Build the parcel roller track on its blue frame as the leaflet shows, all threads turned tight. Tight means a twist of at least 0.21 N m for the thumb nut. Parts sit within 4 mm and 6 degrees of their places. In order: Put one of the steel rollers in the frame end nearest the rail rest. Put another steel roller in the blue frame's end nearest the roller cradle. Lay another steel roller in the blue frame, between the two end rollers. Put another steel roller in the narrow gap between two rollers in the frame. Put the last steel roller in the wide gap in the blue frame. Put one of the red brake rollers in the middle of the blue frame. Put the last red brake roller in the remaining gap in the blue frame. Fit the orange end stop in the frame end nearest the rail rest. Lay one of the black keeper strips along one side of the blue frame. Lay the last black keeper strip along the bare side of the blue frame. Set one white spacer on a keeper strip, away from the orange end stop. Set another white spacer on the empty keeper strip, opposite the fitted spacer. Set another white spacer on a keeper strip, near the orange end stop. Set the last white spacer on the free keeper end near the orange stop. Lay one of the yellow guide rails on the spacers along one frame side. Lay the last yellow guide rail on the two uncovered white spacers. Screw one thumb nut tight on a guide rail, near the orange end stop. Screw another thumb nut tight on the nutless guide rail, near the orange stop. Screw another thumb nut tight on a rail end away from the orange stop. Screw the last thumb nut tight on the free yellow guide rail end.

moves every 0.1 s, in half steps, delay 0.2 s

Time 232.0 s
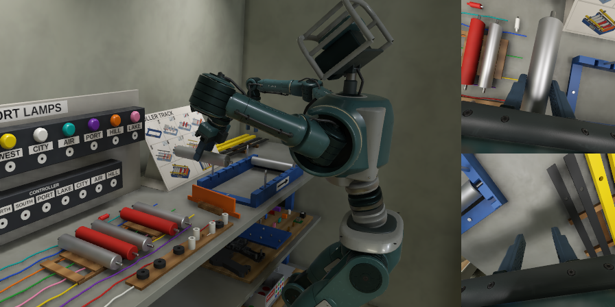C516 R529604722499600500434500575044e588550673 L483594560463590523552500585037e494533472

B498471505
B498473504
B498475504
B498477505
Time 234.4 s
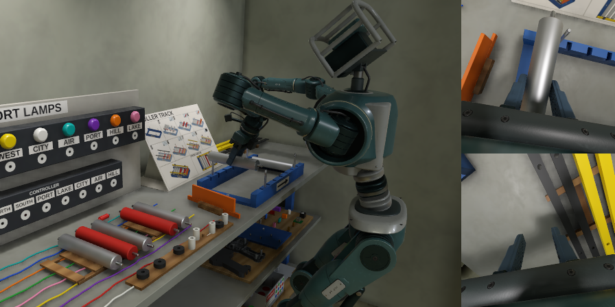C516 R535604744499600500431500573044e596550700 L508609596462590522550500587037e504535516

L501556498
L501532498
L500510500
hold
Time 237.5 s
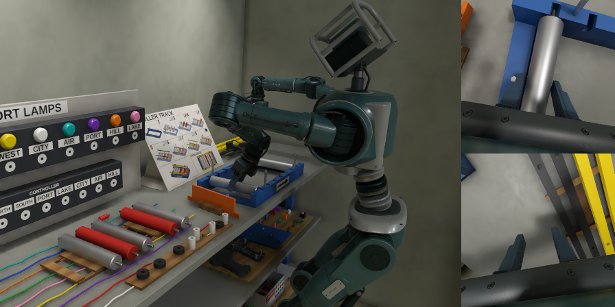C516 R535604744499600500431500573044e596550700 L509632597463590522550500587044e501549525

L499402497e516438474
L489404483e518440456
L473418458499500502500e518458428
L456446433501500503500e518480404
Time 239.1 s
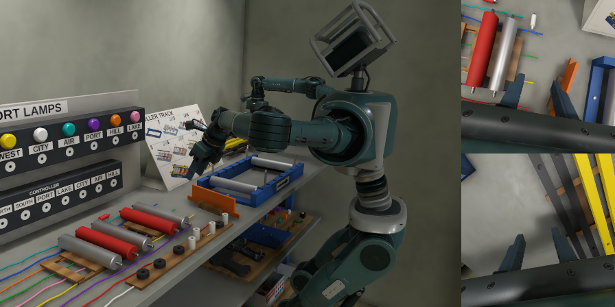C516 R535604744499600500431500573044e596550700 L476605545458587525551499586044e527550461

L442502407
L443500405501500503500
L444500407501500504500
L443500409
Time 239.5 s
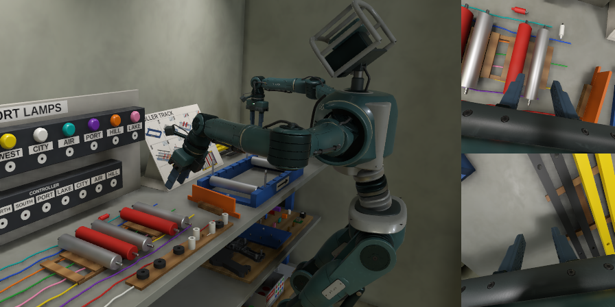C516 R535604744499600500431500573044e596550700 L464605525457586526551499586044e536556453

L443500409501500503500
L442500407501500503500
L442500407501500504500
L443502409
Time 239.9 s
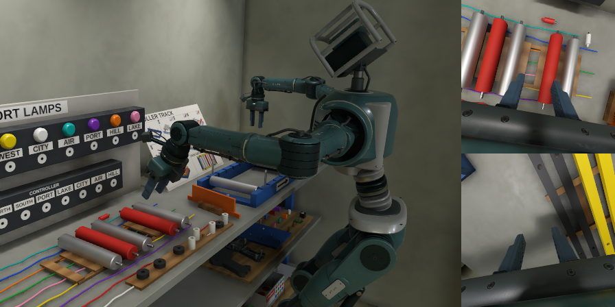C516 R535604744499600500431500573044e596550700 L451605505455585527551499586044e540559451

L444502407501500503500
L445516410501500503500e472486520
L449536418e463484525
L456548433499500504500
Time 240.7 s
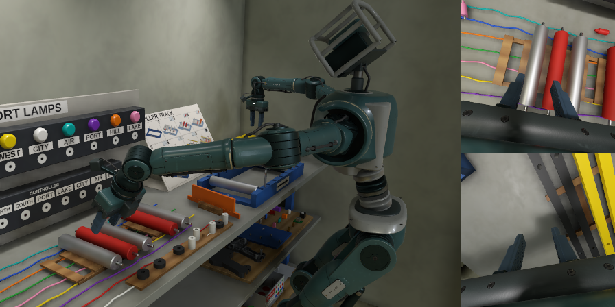C516 R535604744499600500431500573044e596550700 L430615471453583529551499586044e530557458

hold
hold
L488520510
L474540518
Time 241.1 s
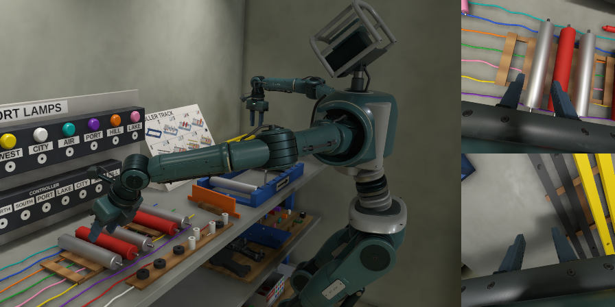C516 R535604744499600500431500573044e596550700 L429618470452583529551500586044e529558458

L468548523
L470544519
L473538516
L478536513
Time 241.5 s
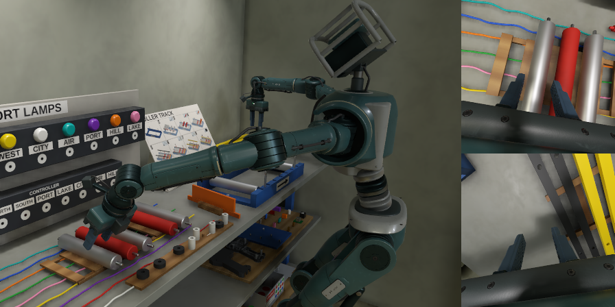C516 R535604744499600500431500573044e596550700 L424626473453583529551499586044e523560463

L479532511
L481528510
L488518509
hold
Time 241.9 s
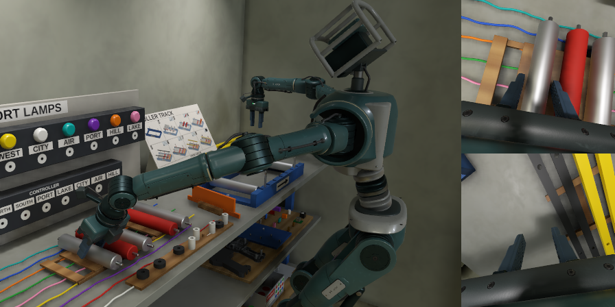C516 R535604744499600500431500573044e596550700 L419633476453583529551499586044e517565470

hold
L500502500500500500480
hold
hold
hold
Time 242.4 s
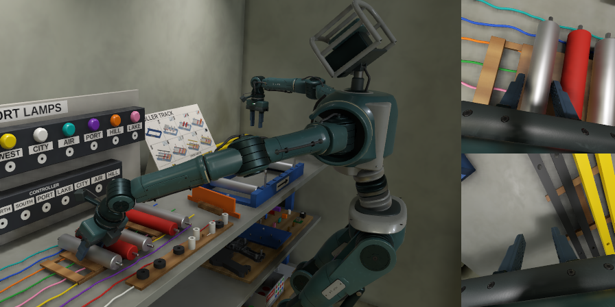C516 R535604744499600500431500573044e596550699 L418634477452583529551499586044e515567473

hold
hold
L498468499
L500432500
L502400505
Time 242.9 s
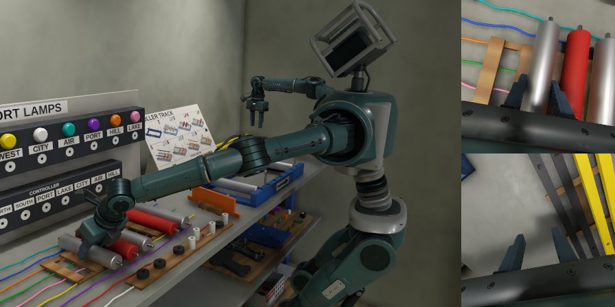C516 R535604744499600500431500573044e596550700 L418634477453583529551499586037e515567473

L510392512
L524402534
L537422556
L552450574
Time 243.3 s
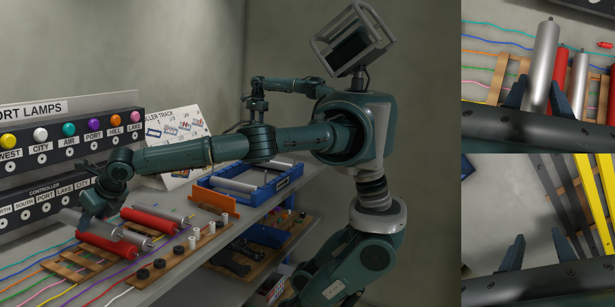C516 R535604744499600500431500573044e596550699 L420614479452583528551500586037e519558468

L560476586
L565492591e534512470
L564498593
L566500594
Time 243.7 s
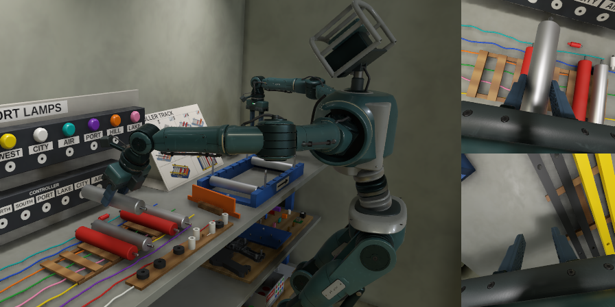C516 R535604744499600500431500573044e596550700 L431605495452583528551500586037e529553459

L566498594
L565498591
L565498591
L565500591
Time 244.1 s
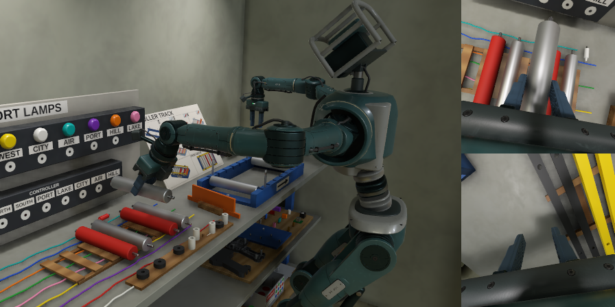C516 R535604744499600500431500573044e596550699 L445605515452583528551501586037e533555456

L567500592e481482517
L565498591
L565498591
L565500591501498498500
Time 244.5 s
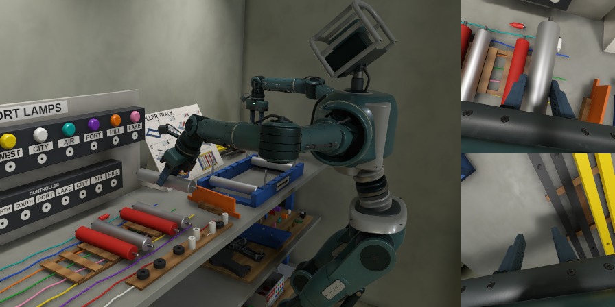C516 R535604744499600500431500573044e596550699 L459605534452583528551500586037e531553458

L567498592e457466548
L565498591
L565498591
L565500591500500500500
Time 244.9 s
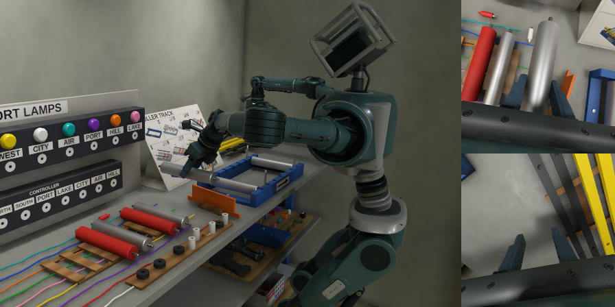C516 R535604744499600500431500573044e596550699 L474605554452583528550500586037e523548466

L565498591e452468591
L567498592e456468597
L567498592e462474605
L565500590e469480610
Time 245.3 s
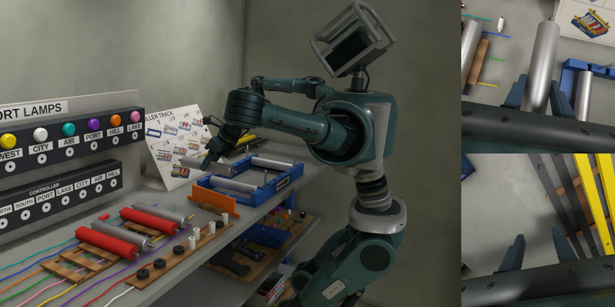C516 R535604744499600500431500573044e596550699 L488605573452583527550501587037e512541483

L565498590e477482615
L565496591e487484619
L567498592e495490619
L567500592e504494618
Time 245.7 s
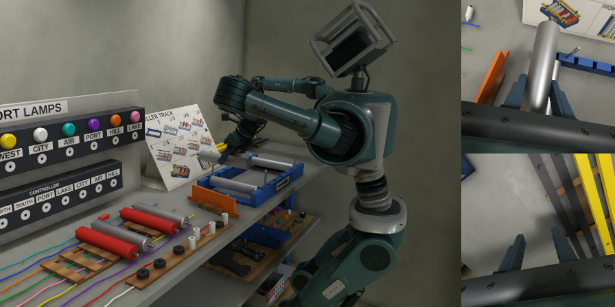C516 R535604744499600500431500573044e596550699 L502605593452584527550500587037e505536507

L565500590e514498615
L560512586e521506612
L556530575
L539554552
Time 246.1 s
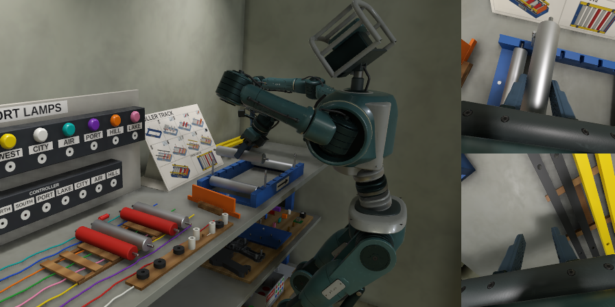C516 R535604744499600500431500573044e596550700 L516606612452584527550501587037e506535533

L520576526
L505580508
L500570500
L501540498
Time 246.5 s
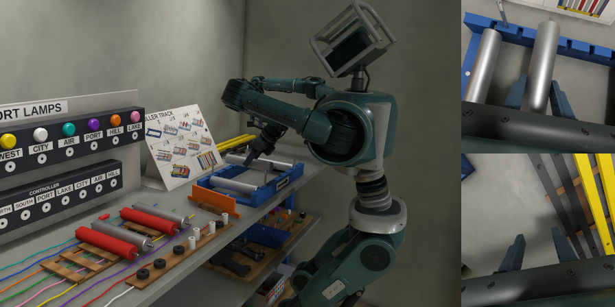C516 R535604744499600500431500573044e596550700 L523619622452584527550500587037e509542550

Le502502505
L500498500
hold
hold
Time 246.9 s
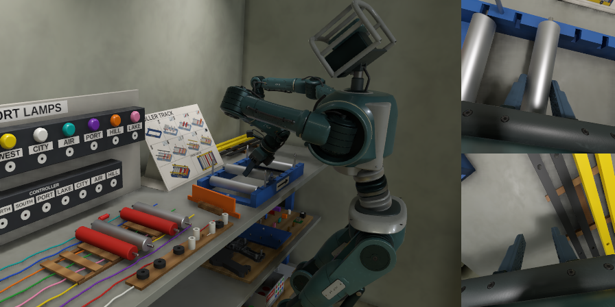C516 R535604744499600500431500573044e596550699 L523626622452584528550500587037e508548552

L500500500
L500502500
L501506498
L501510498
L500510500
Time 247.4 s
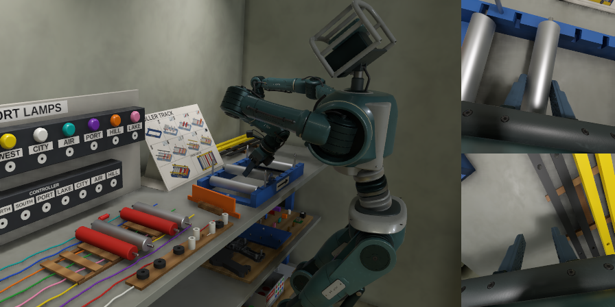C516 R535604744499600500431500573044e596550699 L523627622452584527550500587037e509547553

L500510500
L502510501
L502510501
L500510500
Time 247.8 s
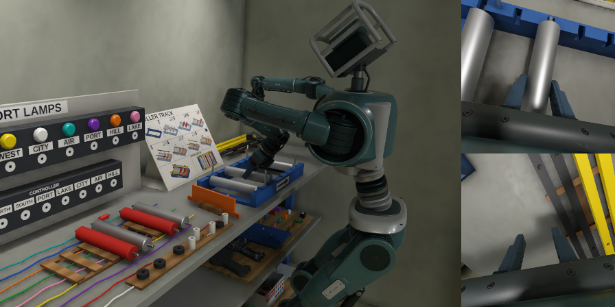C516 R535604744499600500431500573044e596550700 L523629622452584527550500587037e508549553

L500510500
L500508500
L500504500
L501502498
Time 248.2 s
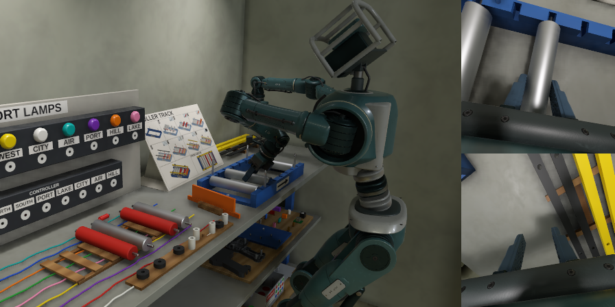C516 R535604744499600500431500573044e596550699 L523632622452583527550500587037e508551554

hold
hold
L500498500500500500500
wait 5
L501500498500500500510
L501500498500500500507
hold
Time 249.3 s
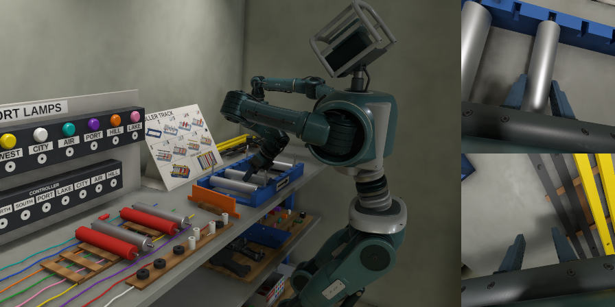C516 R535604744499600500431500573044e596550699 L523632622452583528550500587037e508551554

hold
L500488500
L500458500
L498428499
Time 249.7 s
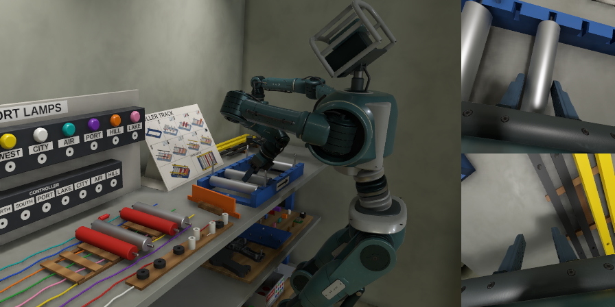C516 R535604744499600500431500573044e596550699 L523632622452583528550500587044e508551554

L498406499
L491402488e501438462
L476416461
L459440436498500499500
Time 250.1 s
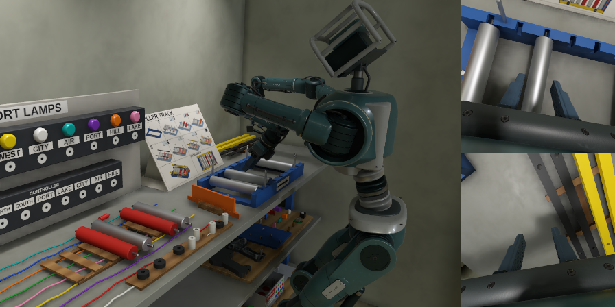C516 R535604744499600500431500573044e596550700 L523618621452583528550500586044e508543550

L449472418499500497500
L445494410499500497500
L442502407499500497500e491502384
L442502407497500497500e500500381
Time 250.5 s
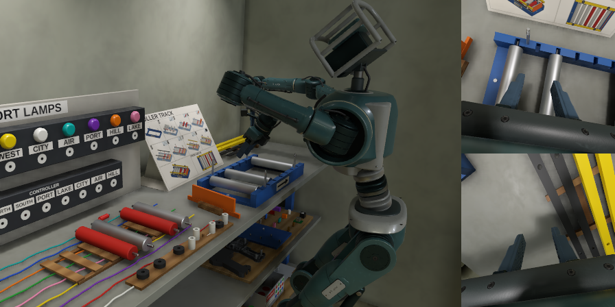C516 R535604744499600500431500573044e596550699 L515605609453584527550500586044e505535532

L442500407
L442502407499500497500
L442502407497500497500
L443502405e536518388
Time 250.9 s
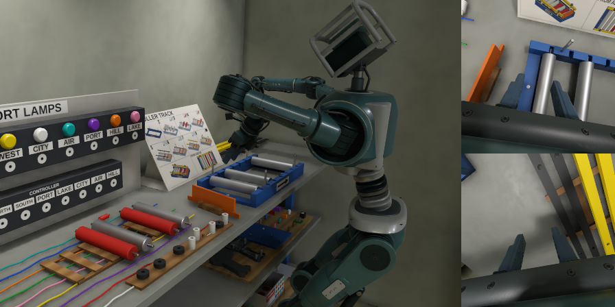C516 R535604744499600500431500573044e596550700 L503605589454585527551500586044e505536506

L445502406e544520395
L444500407499500497500
L442500407
L442500407497500497500
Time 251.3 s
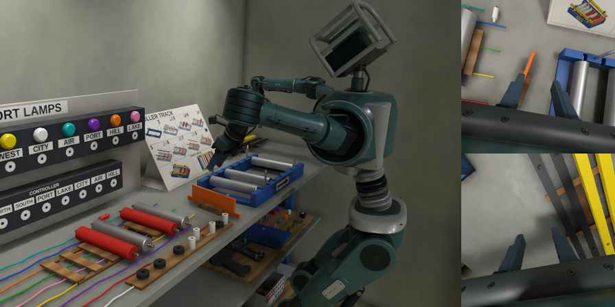C516 R535604744499600500431500573044e596550700 L491605569456586526551500586044e512541482

L443502405
L444502407497500497500
L444502407e546524455
L444502407499500497500e540520466
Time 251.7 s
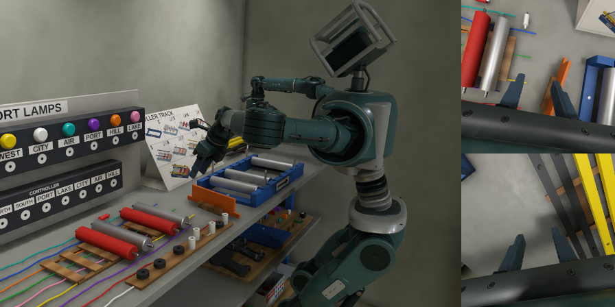C516 R535604744499600500431500573044e596550700 L478605549458587525551500586044e524549464

L443500405
L445500406497500497500
L444500407
L444502407
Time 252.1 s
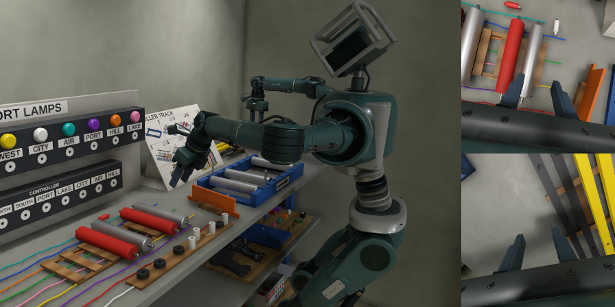C516 R535604744499600500431500573044e596550700 L466605529460588525551499586044e533554456

L442504407498500499500
L445512410
L450532416497500497500
L456548427
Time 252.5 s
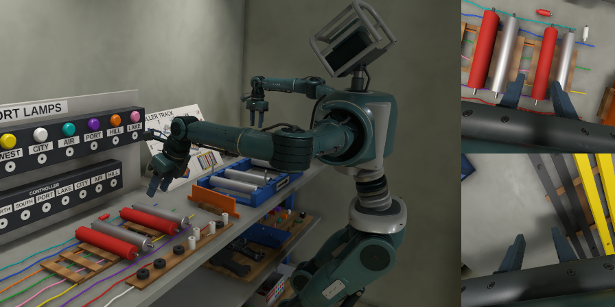C516 R535604744499600500431500573044e596550700 L454606510461589524551499586044e537557453

L469554451
L482546472
L493524489e496496505
hold
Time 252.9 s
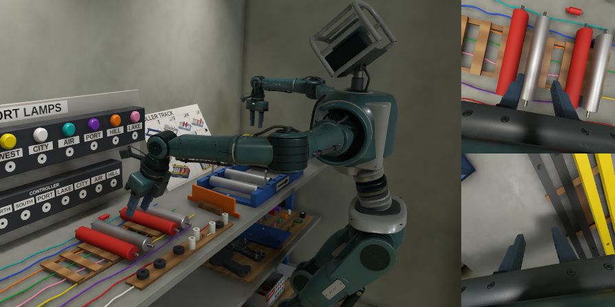C516 R535604744499600500431500573044e596550700 L444615494463590523551499586044e535558455

L500498500
hold
L494508504
L483526513
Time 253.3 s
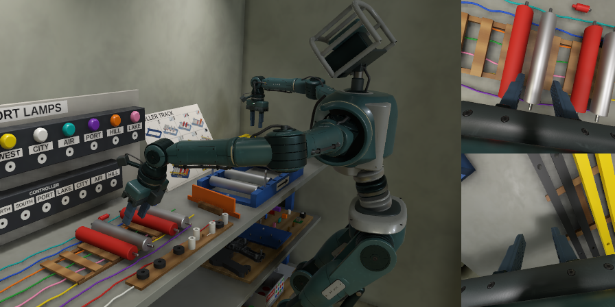C516 R535604744499600500431500573044e596550699 L443618493462590523551500586044e534558455

L472540520
L467546520
L470542519
L476536515
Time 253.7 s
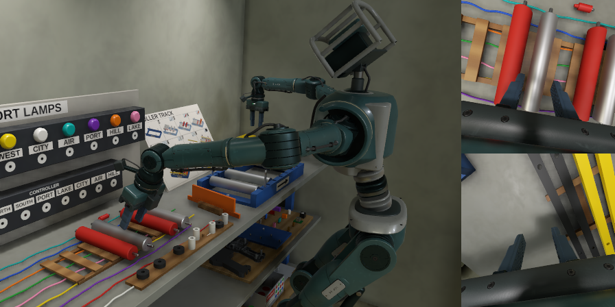C516 R535604744499600500431500573044e596550699 L440623495463590523551500586044e530557458

L478532513
L479532511
L481526510
L492514505
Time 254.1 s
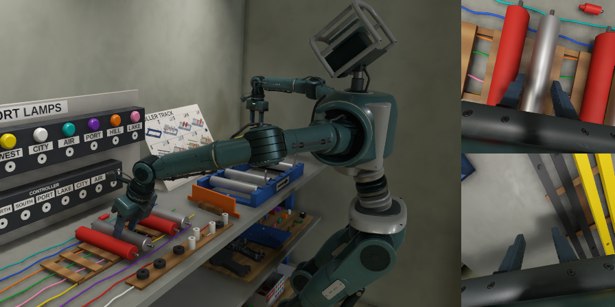C516 R535604744499600500431500573044e596550699 L434631499463590523551499586044e523558464

hold
L500500500
L500500500500500500480
hold
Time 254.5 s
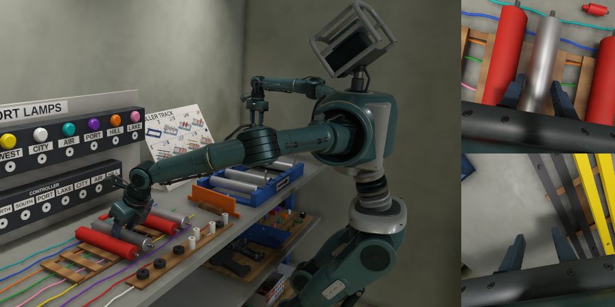C516 R535604744499600500431500573044e596550700 L432634500463590523551499586044e520559467

hold
hold
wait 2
L500468500
L500434500
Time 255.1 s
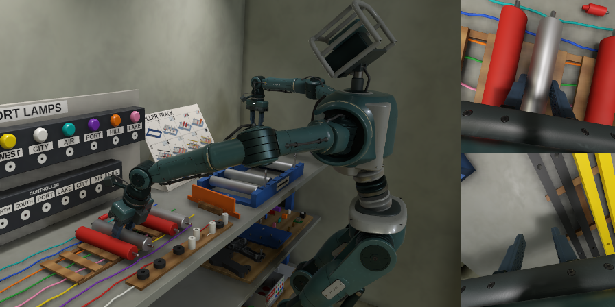C516 R535604744499600500431500573044e596550699 L432634500463590523551499586037e520559467

L501404504
L509396512e517464487
L521402531e520468486
L537418550e521478484
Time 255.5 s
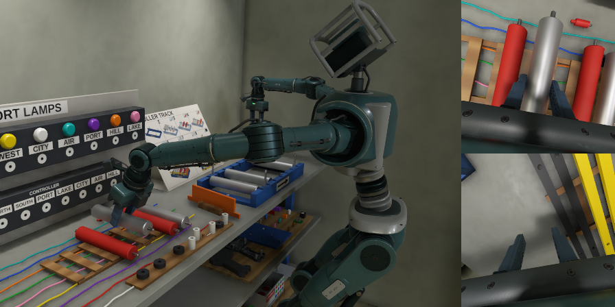C516 R535604744499600500431500573044e596550699 L432620501463590523551500586037e522556465

L552448568e517484487
L562472582
L566492588
L566498588
